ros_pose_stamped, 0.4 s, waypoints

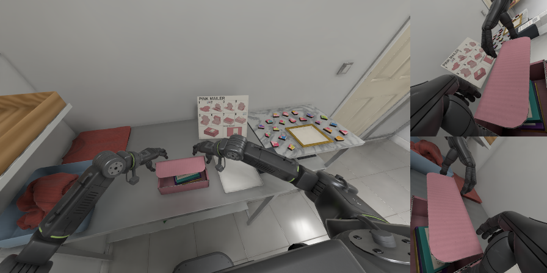R 495 -79 1019, 17 17 -97, 69 68 24, 59, tips 11 6 105, 17 77 106, 3 77 105, -11 75 102, -23 76 91. L 503 106 1019, 15 -19 -97, -63 74 -24, 60, tips 11 -6 105, 17 -77 106, 3 -79 105, -11 -77 102, -23 -77 91. Base. Camera 134 -17 1521, 69 -15 -71, -21 -98 0
right_pose: {position: {x: 0.4949, y: -0.0786, z: 1.0189}, orientation: {x: 0.382, y: 0.916, z: 0.112, w: 0.046}}
right_gripper: {position: 0.0588}
right_thumb: {thumb_x: 0.0108, thumb_y: 0.0057, thumb_z: 0.1055}
right_index: {index_x: 0.0173, index_y: 0.0769, index_z: 0.1062}
right_middle: {middle_x: 0.0035, middle_y: 0.0773, middle_z: 0.1054}
right_ring: {ring_x: -0.0105, ring_y: 0.0751, ring_z: 0.1023}
right_little: {little_x: -0.0234, little_y: 0.0760, little_z: 0.0914}
left_pose: {position: {x: 0.5032, y: 0.1056, z: 1.0187}, orientation: {x: -0.342, y: 0.932, z: -0.114, w: 0.039}}
left_gripper: {position: 0.0599}
left_thumb: {thumb_x: 0.0107, thumb_y: -0.0057, thumb_z: 0.1054}
left_index: {index_x: 0.0174, index_y: -0.0773, index_z: 0.1062}
left_middle: {middle_x: 0.0033, middle_y: -0.0791, middle_z: 0.1054}
left_ring: {ring_x: -0.0106, ring_y: -0.0768, ring_z: 0.1022}
left_little: {little_x: -0.0226, little_y: -0.0775, little_z: 0.0907}
base: {forward: 0.0000, left: 0.0000, turn_left: 0.000}

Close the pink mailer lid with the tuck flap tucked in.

right_pose: {position: {x: 0.4866, y: -0.0445, z: 1.0503}, orientation: {x: 0.513, y: 0.855, z: 0.067, w: 0.041}}
right_gripper: {position: 0.0724}
right_thumb: {thumb_x: 0.0122, thumb_y: -0.0032, thumb_z: 0.1050}
right_index: {index_x: 0.0174, index_y: 0.0821, index_z: 0.1055}
right_middle: {middle_x: 0.0035, middle_y: 0.0824, middle_z: 0.1054}
right_ring: {ring_x: -0.0105, ring_y: 0.0827, ring_z: 0.1023}
right_little: {little_x: -0.0234, little_y: 0.0825, little_z: 0.0884}
left_pose: {position: {x: 0.4919, y: 0.0724, z: 1.0503}, orientation: {x: -0.475, y: 0.877, z: -0.070, w: 0.035}}
left_gripper: {position: 0.0727}
left_thumb: {thumb_x: 0.0125, thumb_y: 0.0033, thumb_z: 0.1045}
left_index: {index_x: 0.0174, index_y: -0.0824, index_z: 0.1053}
left_middle: {middle_x: 0.0033, middle_y: -0.0817, middle_z: 0.1054}
left_ring: {ring_x: -0.0106, ring_y: -0.0828, ring_z: 0.1022}
left_little: {little_x: -0.0237, little_y: -0.0827, little_z: 0.0886}
